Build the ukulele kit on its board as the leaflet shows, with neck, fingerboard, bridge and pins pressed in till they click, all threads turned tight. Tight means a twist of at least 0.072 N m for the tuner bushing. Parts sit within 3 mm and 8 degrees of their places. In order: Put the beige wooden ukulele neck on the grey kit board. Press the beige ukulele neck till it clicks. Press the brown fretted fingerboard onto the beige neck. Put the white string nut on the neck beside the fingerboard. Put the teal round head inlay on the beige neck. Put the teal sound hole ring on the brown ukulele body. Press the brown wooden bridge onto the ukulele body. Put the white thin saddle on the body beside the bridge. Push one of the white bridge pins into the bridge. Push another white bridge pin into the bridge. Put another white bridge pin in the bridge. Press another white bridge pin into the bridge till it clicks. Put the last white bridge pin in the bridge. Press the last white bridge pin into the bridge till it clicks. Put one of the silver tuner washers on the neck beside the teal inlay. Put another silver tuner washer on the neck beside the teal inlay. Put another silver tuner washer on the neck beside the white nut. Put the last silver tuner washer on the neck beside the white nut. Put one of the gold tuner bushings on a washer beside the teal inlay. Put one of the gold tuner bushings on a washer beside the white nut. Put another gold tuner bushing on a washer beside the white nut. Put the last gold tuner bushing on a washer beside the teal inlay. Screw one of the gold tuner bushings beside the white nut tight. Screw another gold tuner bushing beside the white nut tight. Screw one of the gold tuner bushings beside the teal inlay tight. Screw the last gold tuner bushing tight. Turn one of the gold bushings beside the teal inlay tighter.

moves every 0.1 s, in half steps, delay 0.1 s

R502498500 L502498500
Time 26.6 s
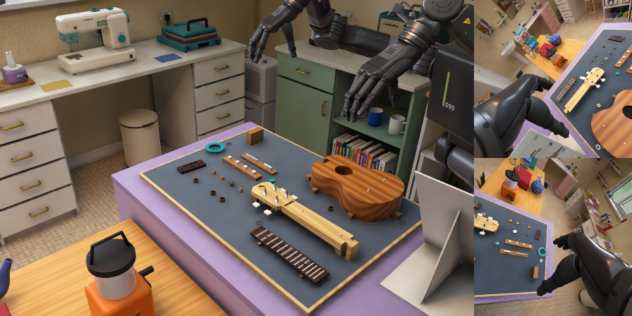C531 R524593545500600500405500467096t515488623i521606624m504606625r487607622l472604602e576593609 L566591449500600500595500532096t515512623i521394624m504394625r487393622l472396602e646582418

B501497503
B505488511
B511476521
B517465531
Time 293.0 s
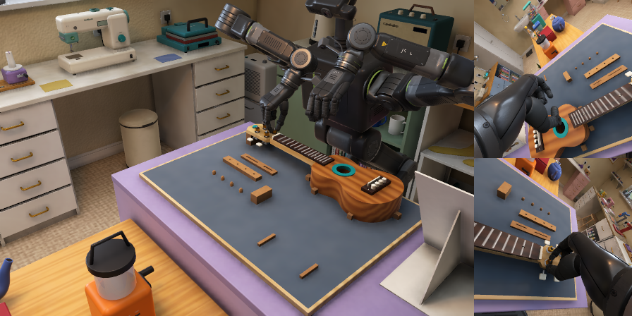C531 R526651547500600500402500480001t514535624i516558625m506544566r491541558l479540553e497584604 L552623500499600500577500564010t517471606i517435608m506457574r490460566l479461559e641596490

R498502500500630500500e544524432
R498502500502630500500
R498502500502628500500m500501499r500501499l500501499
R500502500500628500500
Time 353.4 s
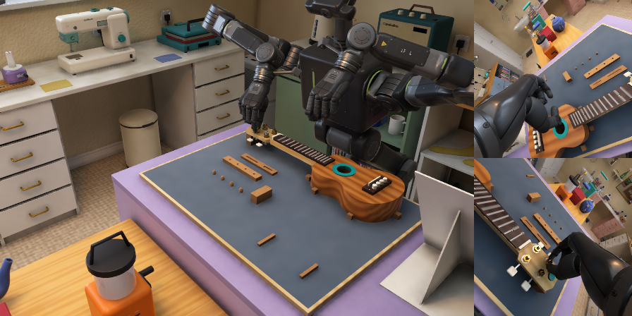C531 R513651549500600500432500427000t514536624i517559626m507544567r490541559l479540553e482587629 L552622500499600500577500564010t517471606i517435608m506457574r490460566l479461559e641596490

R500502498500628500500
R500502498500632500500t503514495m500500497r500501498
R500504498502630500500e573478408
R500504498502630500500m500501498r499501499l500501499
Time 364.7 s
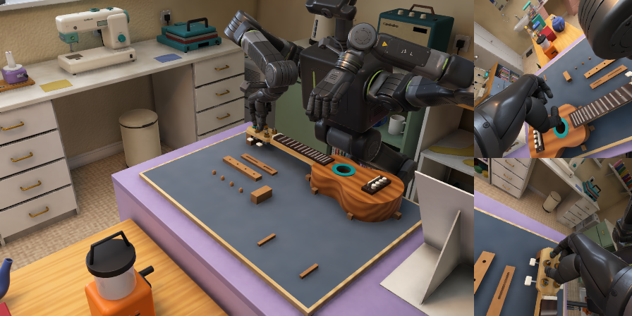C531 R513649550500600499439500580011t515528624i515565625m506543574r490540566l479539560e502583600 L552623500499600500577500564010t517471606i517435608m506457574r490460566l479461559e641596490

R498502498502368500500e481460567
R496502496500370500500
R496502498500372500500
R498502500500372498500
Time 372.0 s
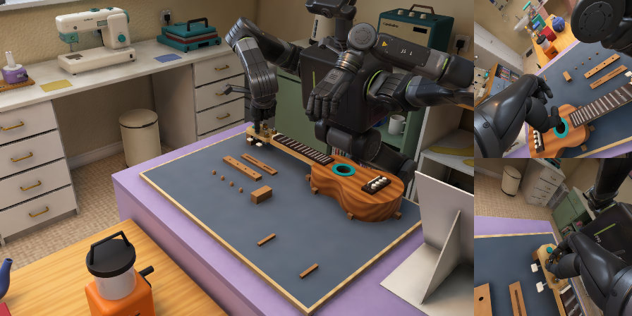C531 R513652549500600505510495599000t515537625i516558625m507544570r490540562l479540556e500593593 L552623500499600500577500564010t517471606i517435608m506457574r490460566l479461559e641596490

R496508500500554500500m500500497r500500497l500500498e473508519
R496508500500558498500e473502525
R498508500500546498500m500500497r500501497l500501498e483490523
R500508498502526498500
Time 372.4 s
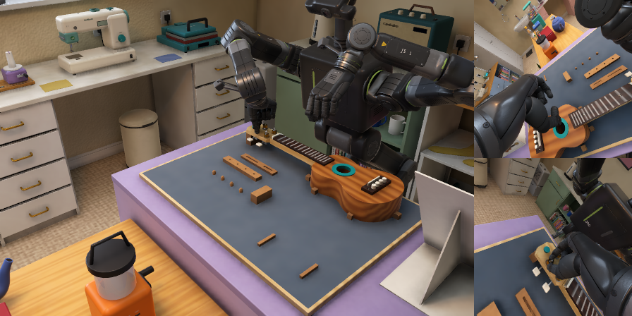C531 R513652549502600504543495590000t510537624i516558625m507544566r490540559l479540553e496596595 L551623500499600500577500564010t517471606i517435608m506457574r490460566l479461559e641596490

R500508498t511534483m500500497l500501498
hold
Rt512534483m500501498r499501499l500501499
hold
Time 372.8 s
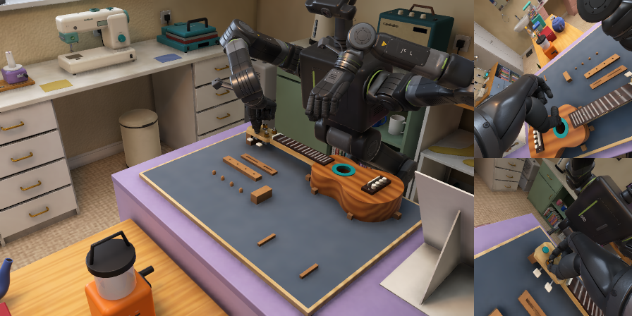C531 R513652549502600505546495589000t511537624i516558625m507544563r490541557l478541552e496596596 L552623500499600500577500564010t517471606i517435608m506457574r490460566l479461559e641596490

hold
R498508498500532500500r500502499
R498508498500566500500
R498508498500584498500
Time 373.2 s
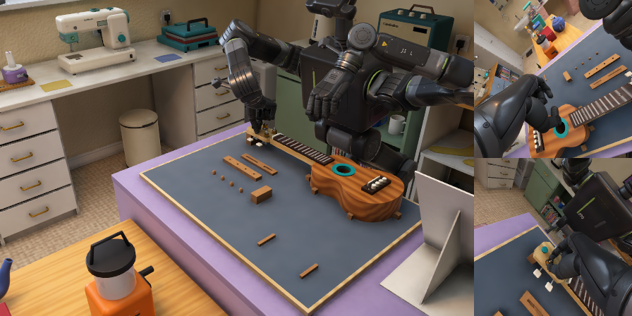C531 R513652549502600504562496578000t512537624i516558625m507545563r490543556l478542551e494595598 L552623500499600500577500564010t517471606i517435608m506457574r490460566l479461559e641596490

R498508498500582498500t512535482e467476560
R500508498500574498500
R500506496500562500500e471482560
R500506496500548498500t516535482e471494554
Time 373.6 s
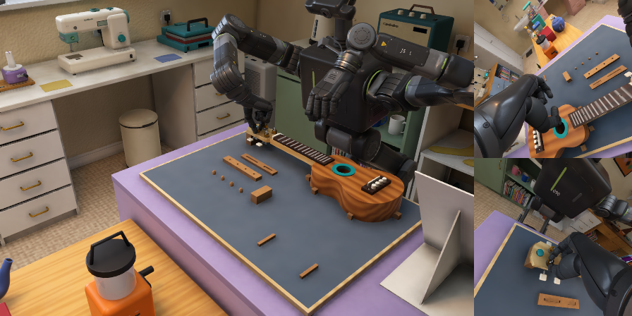C531 R513652550504600502592495540000t508537624i517557625m507545563r490543556l478542551e488593608 L552622501499600500577500564010t517471606i517435608m506457574r490460566l479461559e641596490

R498506494500534498500
R498506494500520498500t520536482
hold
Rt522536481i505471484
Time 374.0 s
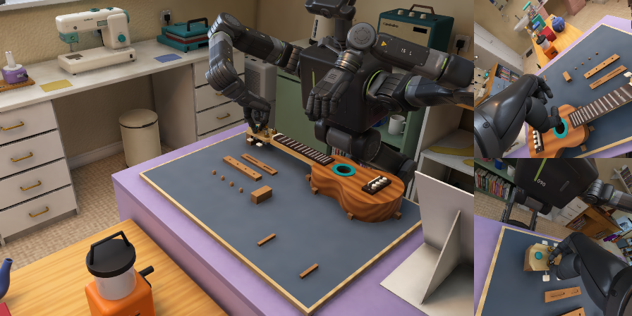C531 R513652550505600501596495526000t506537624i517556625m507545563r490543556l478542551e485594612 L552622501499600500577500564010t517471606i517435608m506457574r490460566l479461559e641596490

hold
Rt523536481
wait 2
Rt513519494i501484494
R498504494t499500500i500499500
R498502494t500499500i500501500
R498498494500498502500t500501500i501499500
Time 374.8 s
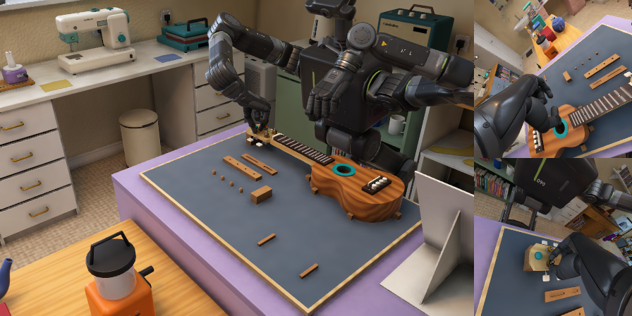C531 R513652550505600501597495526001t506535624i517558625m507545563r490543556l478542551e485594612 L552622501499600500577500564010t517471606i517435608m506457574r490460566l479461559e641596490

R500488496498484506500t501501499i500499499
R500480496497464510500t501500499i500500499
R500476498496440508500t503492499i500507499m500499502r500499502l500499501
R498480498498420504500t505491501i499508501m500499505r500498504l501498503
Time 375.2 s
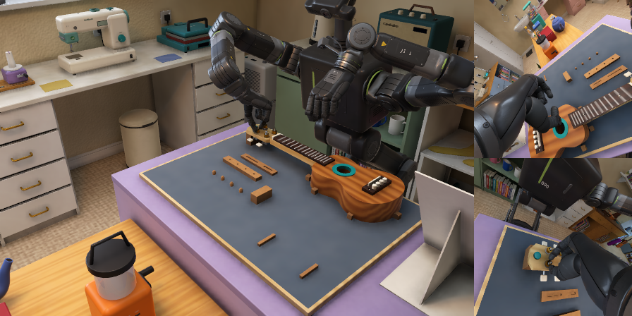C531 R513649549501600500592500540001t507535623i517558624m507545563r490543556l478542551e489592608 L552622500499600500577500564010t517471606i517435608m506457574r490460566l479461559e641596490

R498484498500402500500t506494501i498505501m500500506r500496505l501498506
R498490496502390500500t505499501m499500506r500498506l500500504
R500496498502382502500m499500506r500500504l500500502e552472463
R500500500502380502500t502501500m500499504r500501503l500500502e559448479
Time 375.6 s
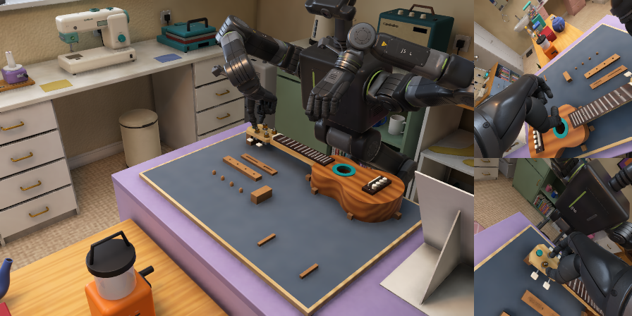C531 R513646549500600499547500588011t513528624i515565625m506544570r490540562l478540556e496593597 L552623500499600500577500564010t517471606i517435608m506457574r490460566l479461559e641596490

R502502504502380502500m500500502r500500502e552442495
R502504504502380500500t501500500m500500502r500500502
R504504504500382500500r500500502l500500501
R504502504500380500500e512448537
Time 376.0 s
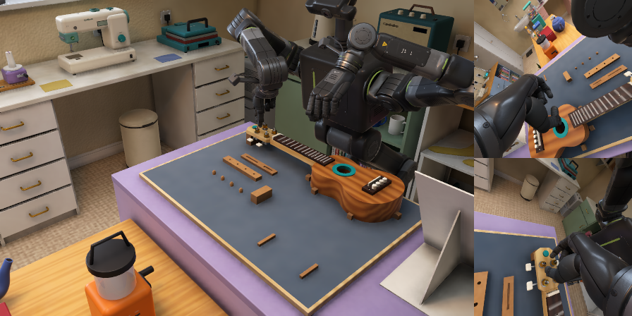C531 R514646550500600500479500598010t514529624i515565625m506543573r490540565l478540558e502587596 L552623500499600500577500564010t517471606i517435608m506457574r490460566l479461559e641596490

R506500506500382500500e523428551
R506500508502382500500l501499501
R506502508502380500500e483460567
R504504508500380500500e464478574
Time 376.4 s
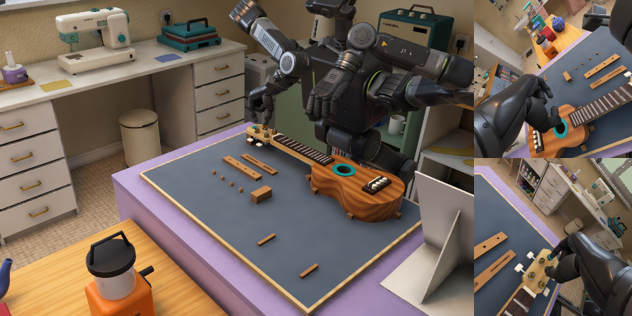C531 R516646551500600500415500552010t515529624i515565625m506543574r490540566l478540559e504578604 L552622500499600500577500564010t517471606i517435608m506457574r490460566l479461559e641596490

R504502508500382498500e448498579
R506502508500382498500e432518586
R506504506500382500500e431530590
R504502504500384500500
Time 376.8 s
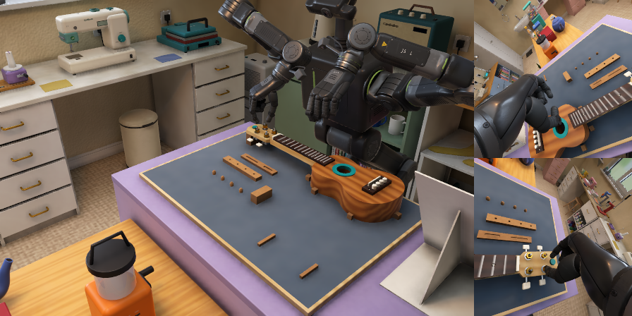C531 R517646553500600500406500465010t515529624i515565625m506543574r490540566l479539560e489580622 L552623500499600500577500564010t517471606i517435608m506457574r490460566l479461559e641596490

R504502504500396500500
R502502502500414498500
R500502500500436498500
R498502500500454500500
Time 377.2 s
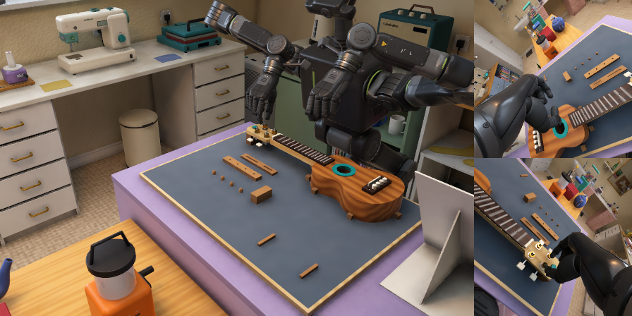C531 R519646554500600500448500414010t515529624i515565625m506543574r490540566l479539560e479590636 L551622501499600500577500564010t517471606i517435608m506457574r490460566l479461559e641596490

R498502498500474500500
hold
hold
hold
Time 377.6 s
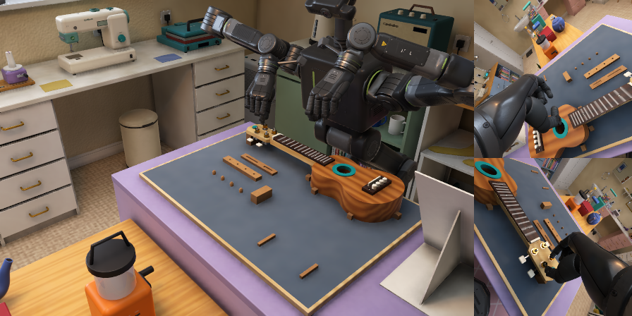C531 R519646554499600500463500407010t515529624i515565625m506543574r490540566l479539560e477593638 L552623500499600500577500564010t517471606i517435608m506457574r490460566l479461559e641596490

hold
R500516500e504490504
R502526502
R502530502
R500524500t500502500i500497500
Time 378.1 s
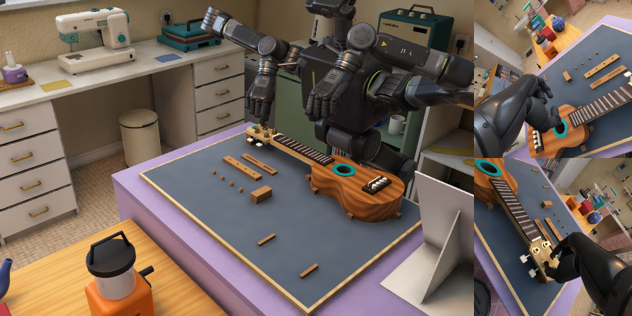C531 R519648554500600500462500407010t515529624i515565625m506543574r490540566l479539560e477593637 L552623500499600500577500564010t517471606i517435608m506457574r490460566l479461559e641596490

R500516500500498500500t500505500i500495500
R500508500500496500500i500495500
R498502498500498500500t500504500i500495500
R498502498500502498500t500504500i500495500
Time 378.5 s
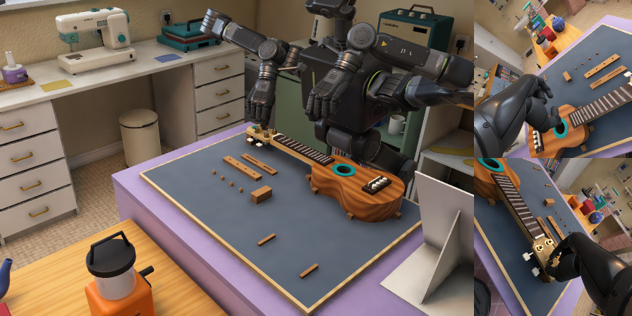C531 R519651554499600500464500407004t515533624i515560626m506543574r490540566l479539560e476594637 L552623500499600500577500564010t517471606i517435608m506457574r490460566l479461559e641596490

Rt500502500i500499500
R498502498t501505498i501494498m500500499r500500499
Rt501510497i502489496m500500497r500500497l500500498
Rt502514495i503485494l501500497
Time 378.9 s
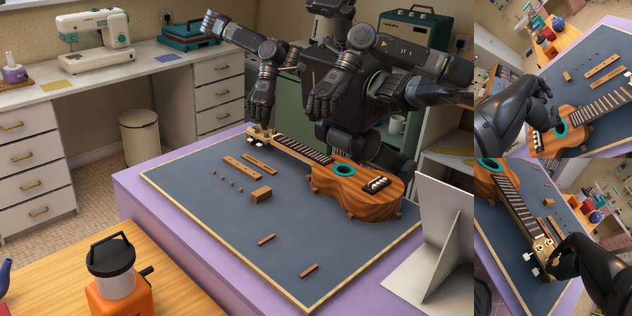C531 R519651554500600500463500407002t515534624i516558626m506544573r490540565l479539559e476594637 L552623500499600500577500564010t517471606i517435608m506457574r490460566l479461559e641596490

Rm500500497r500500497
R498502498500510500500t501514495i502486495m500500497r500500497l501501497
R498500498500528500500m500500497r500500497
R500500498500554500500m500500497r500500497l500500498
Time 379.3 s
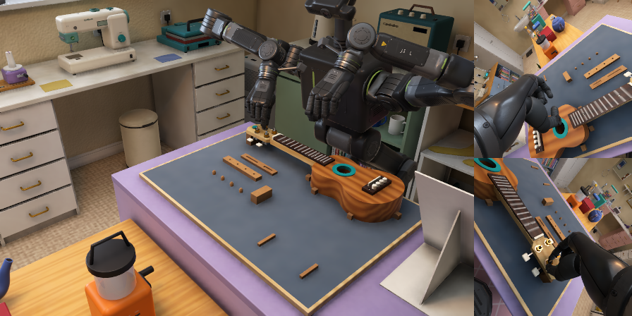C531 R519651554500600500456500410001t515535624i516558625m506544569r490540561l479540555e477593636 L552623501499600500577500564010t517471606i517435608m506457574r490460566l479461559e641596490

R500500498500576500500t502514496m500500497r500500497l500500498e549442437
R498500498502598500500
R498500498502614500500m500500497r500501497l500501498
R498502498502624502500e579450404
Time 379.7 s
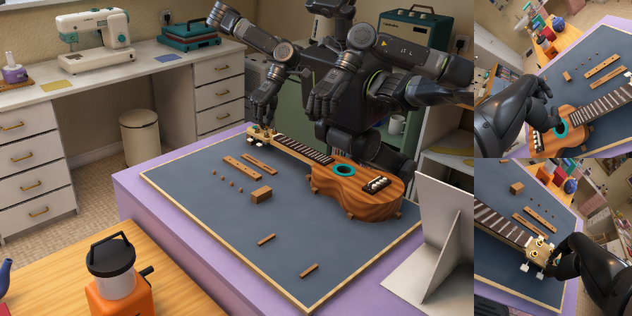C531 R519651554501600500418501443001t514534624i516558625m506544567r490540559l479540553e483586626 L552622500499600500577500564010t517471606i517435608m506457574r490460566l479461559e641596490

R498502498500630502500t503514495m500500497l500501498
R498500500500632502500
R498502500502630500500m500501498r499501499l500501499e573476436
R498502498502628500500
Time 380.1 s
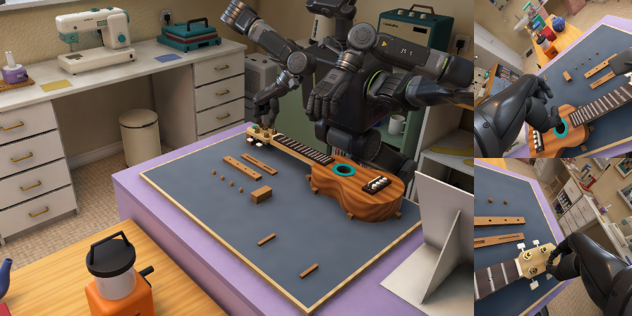C531 R519651555500600500407500536001t514534624i516557625m507544563r490541557l478541551e500580605 L552623500500600500577500564010t517471606i517435608m506457574r490460566l479461559e641596490

R498500498500630500500e528512456
R498500498500630498500r500502499e488540471
R496502500500630498500
R496502500500628500500e488510503
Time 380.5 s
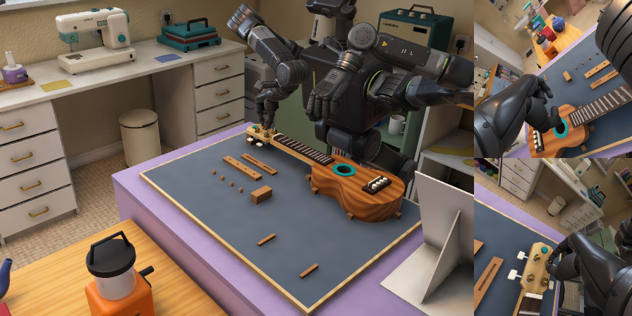C531 R519651555500600500468500595002t514534624i516558625m507545563r490543556l478542551e501586598 L552623500499600500577500564010t517471606i517435608m506457574r490460566l479461559e641596490

R498502500500630500500
R498502500500630500500
R496502498500632498500
R496502498498630498500e450492571
